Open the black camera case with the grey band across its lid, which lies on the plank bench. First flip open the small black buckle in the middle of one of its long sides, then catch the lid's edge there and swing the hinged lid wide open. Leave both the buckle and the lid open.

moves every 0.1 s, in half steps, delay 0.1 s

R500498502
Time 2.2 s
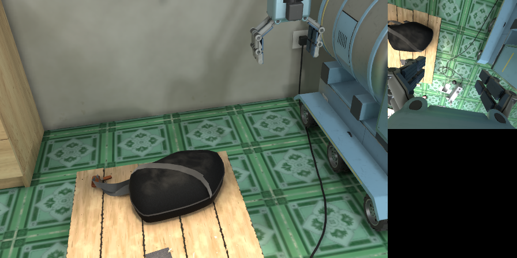C534 R550605484500600500599500515120

R491502505
R479508510500498500500
R456516517500496502500
R433522525500494502500
R408532532500492502500
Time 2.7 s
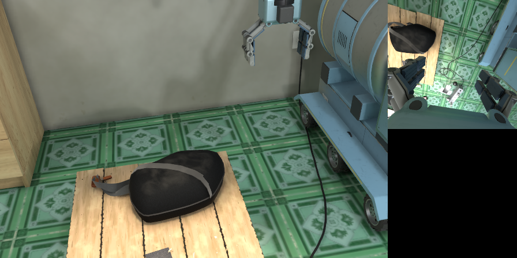C534 R541609487499600500598501518120

R393540539502490504500
R385546542501488506500
R383546542501486508460
R383550540501486508460
R383554538501484508460
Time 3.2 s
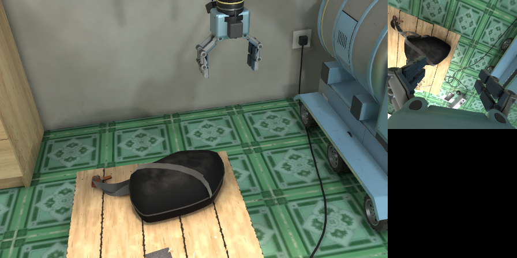C534 R511621498495600500596505529102

R383558536501484508460
R386562534499482508481
R390568530499482508500
R394574527499482510500
R401584519499482510500
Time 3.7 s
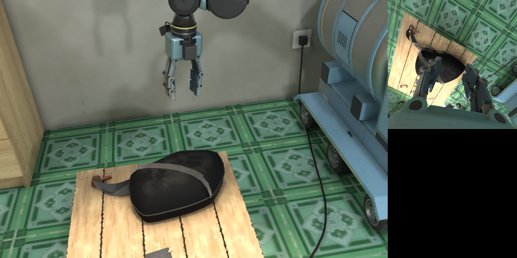C534 R481639506489599499589511544060

R410596510499480510500
R428606498499482510500
R449616488499484508500
R472612477499490506500
R493600469500496504500
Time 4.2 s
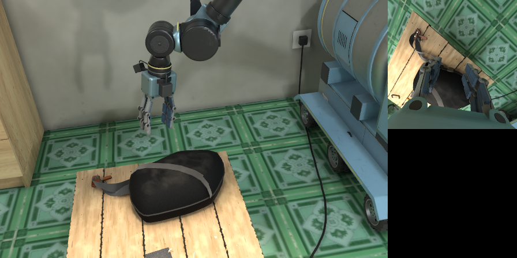C534 R464668505483598496581516557060

R507574473
R510548479
R507524489
hold
hold
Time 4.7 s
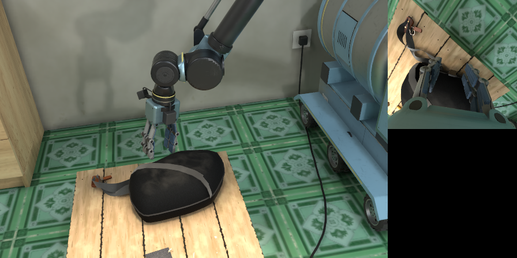C534 R465680500482598496580517557060

hold
hold
hold
R500498502
hold
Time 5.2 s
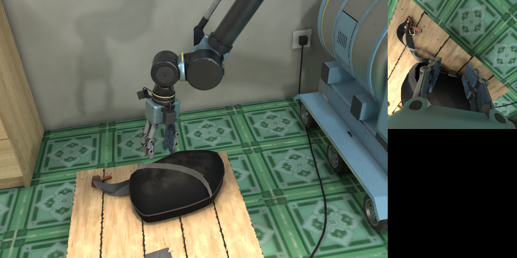C534 R465680501482598496580517557060

hold
R500500500500498500460
R502502498500500500460
R502504496500502500460
R502506496500502500469
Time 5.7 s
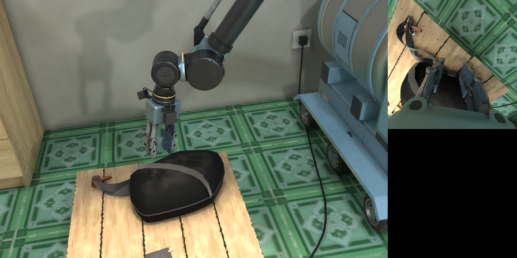C534 R466680500482598496580517557022

R505506494500502500500
R505506494500502500500
R505506494500504500500
R505506494
R502504496
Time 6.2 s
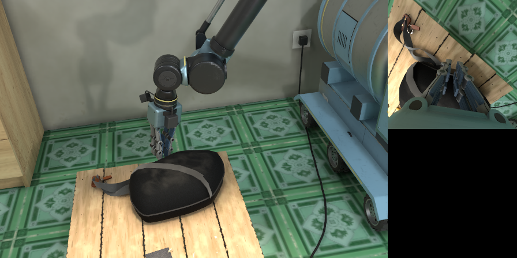C534 R467682499482598496582517555014

R502504498
R502504498
R502504498
R502504498
R500504498
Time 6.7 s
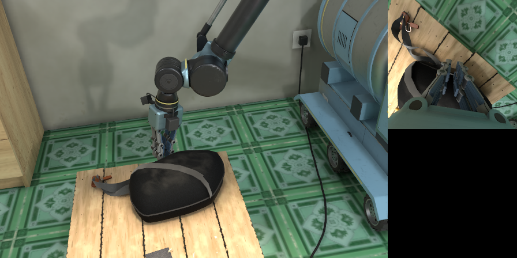C534 R467683498482598496582517555014

R500504498
R500498500
hold
hold
hold
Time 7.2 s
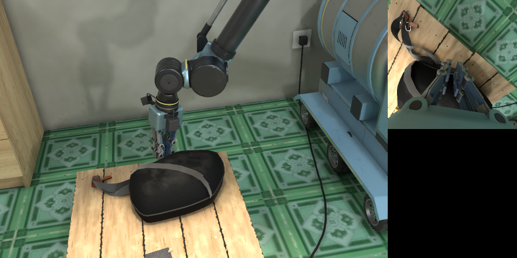C534 R467683498482598497582517555014

R500500502
hold
hold
hold
R498502502
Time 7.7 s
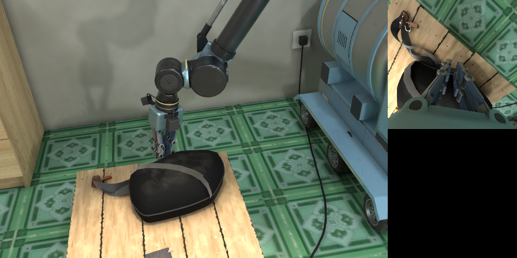C534 R467684498482598496582517555014

R495502506
R493504509
R491506513
R488508517
R488512519
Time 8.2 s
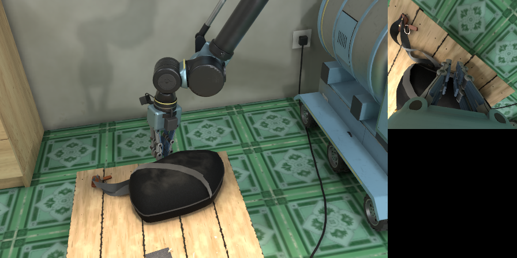C534 R465685501482598496582517555014

R488516519
R488522517
R491526513
R495520508
R500508502500500500526
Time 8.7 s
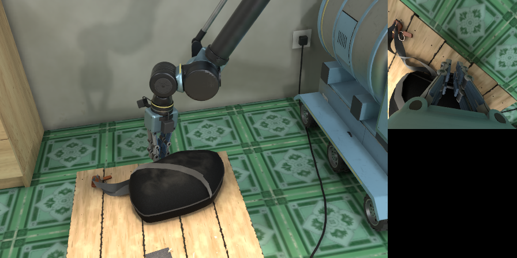C534 R463690504482598496582517555014

R502492498
R505478494
R509478487
R512486481
R510494485
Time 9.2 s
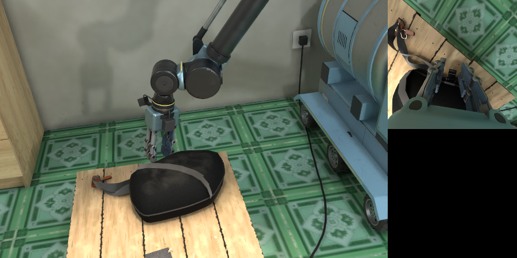C534 R465687502482598497582517555040

hold
R500498500498500500500
hold
R500500502
hold
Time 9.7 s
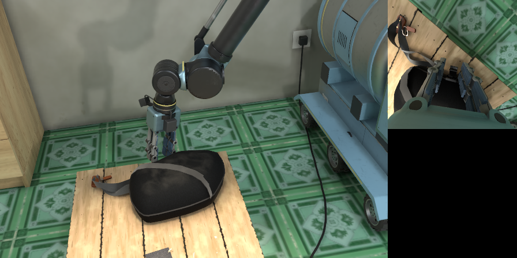C534 R465686501482598496582517555040

hold
R504504498
R509508495500498500500
R509506493
R507504493
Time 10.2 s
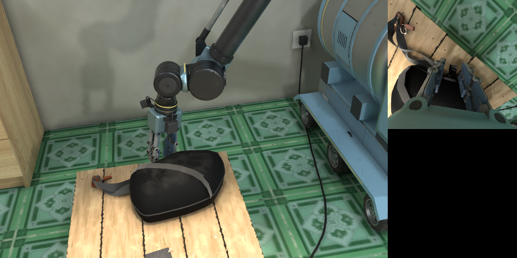C534 R466688500482598496581517556040

R505502494
R504500496
hold
R500500500500500500488
hold
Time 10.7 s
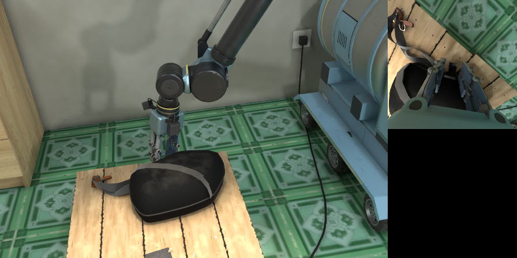C534 R467688499482598496581517556038

hold
hold
hold
hold
R500490500502500500500
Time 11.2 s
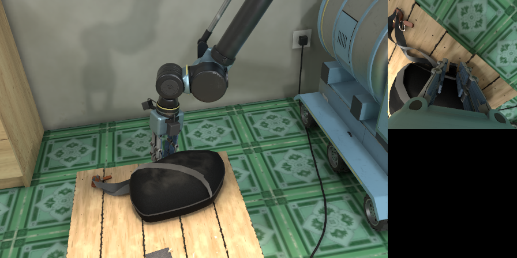C534 R467688499482598496581517556030

R500480500504500500500
R502464496506500501500
R503450492510500503500
R505436487514500504500
R510426481516500502500
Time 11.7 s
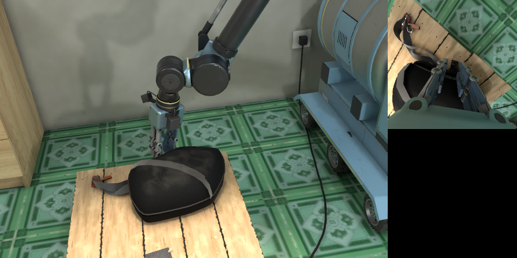C534 R468678497480598504581514557030

R513422473516502502500
R516424467516502504497
R520428462516502504500
R521434458516504504500
R518446460514504504500
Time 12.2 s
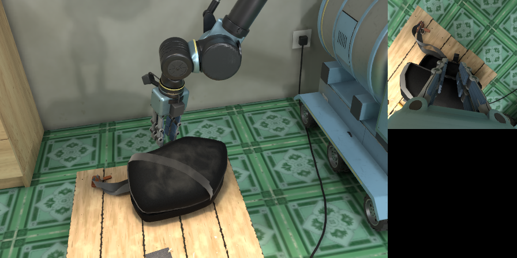C534 R473658488477596519582508557030

R518460466512502503500
R513474475
R508484485504502500510
R503494494
R500498498500500500500
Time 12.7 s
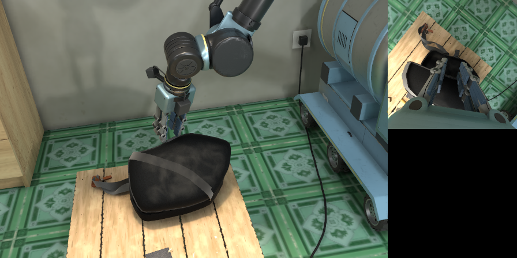C534 R476651482476594526582506556040

hold
R500500504498500500500
R495500511489502493500
R490502519477502485500
R488512521472502483500
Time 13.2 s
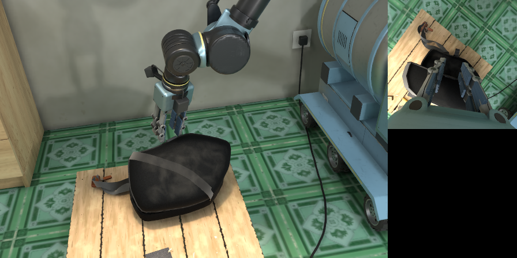C534 R475652484481597518583506555040

R490520517472504483500
R493524507472504483500
R500520500472504483500
R507504487
R517488474494502495500
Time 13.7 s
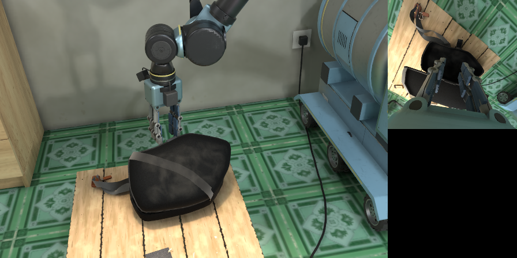C534 R474656485495600496586506551040

R522476460500502498500
R525470456500504498500
R528468449500506498500
R530470443500506496500
R533476439502506496500
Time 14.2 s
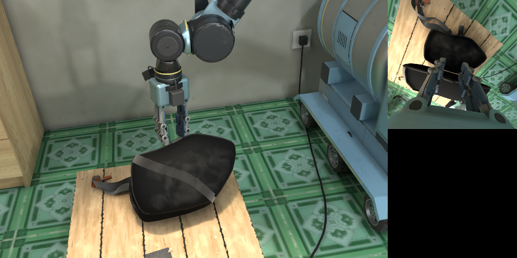C534 R481649472497600497588504547040

R533482437502506498500
R533488437500506500500
R531494441498506500500
R526498450
R522500460500504500500
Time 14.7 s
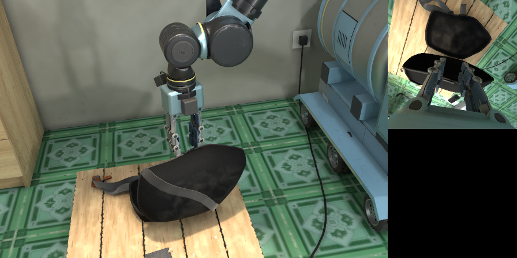C534 R489646455497600498590503543040

R515502471
R510502483
hold
hold
R500498500
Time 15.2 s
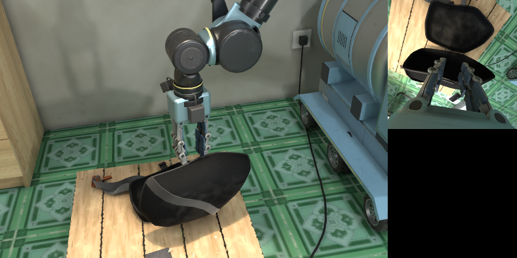C534 R491647451497600498591503541040

hold
R500498502
R497496508
R492488515500500500520
R489472525
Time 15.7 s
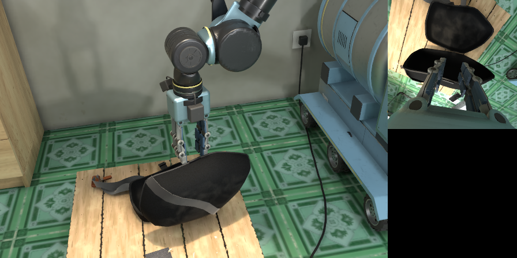C534 R491646452497600498591503541043

R489456531
R489440531
R489432529
R491440525
R494454519
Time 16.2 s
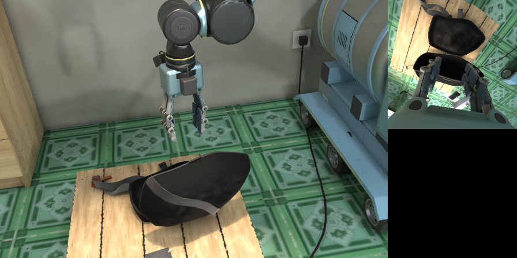C534 R488631460497600498591503541060

R495472511
R497486508
R500494504
hold
hold
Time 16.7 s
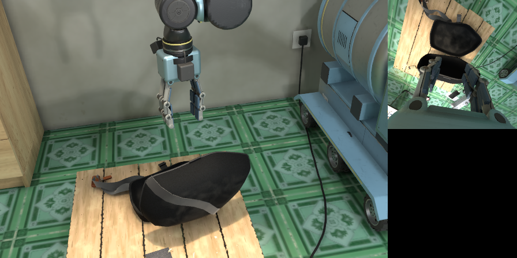C534 R487627462497600498591503541060

hold
hold
hold
hold
hold
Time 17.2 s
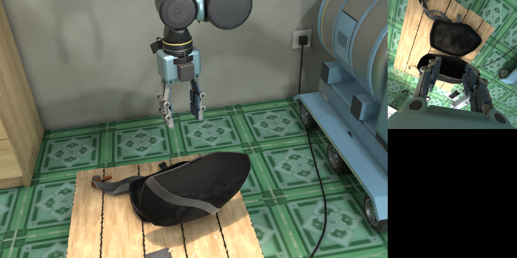C534 R487627462497600498591503541060

hold
hold
hold
hold
hold
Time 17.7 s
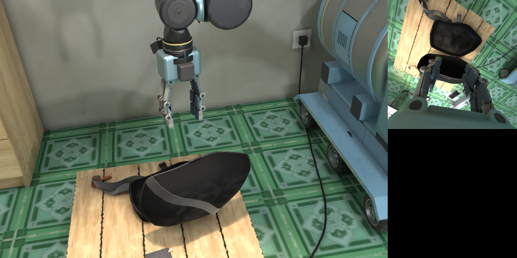C534 R487627462497600498591503541060

hold
hold
hold
hold
hold
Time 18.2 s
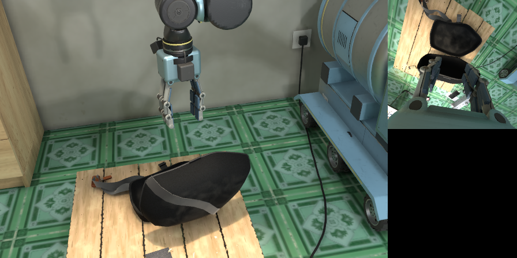C534 R487627462497600498591503541060

done
